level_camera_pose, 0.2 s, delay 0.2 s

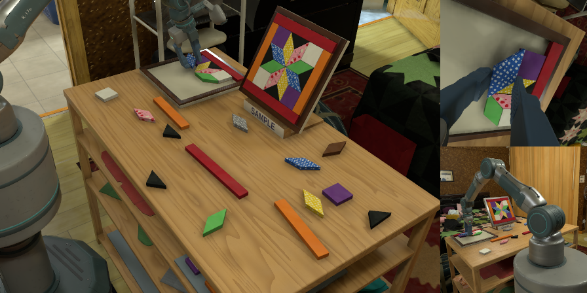R -71 783 1534, 25 95 17, 80 -30 52, 38. Base. Camera 840, 1 61 79, 100 -2 0
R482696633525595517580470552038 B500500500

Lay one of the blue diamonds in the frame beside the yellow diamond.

R482699633525595517580470552034
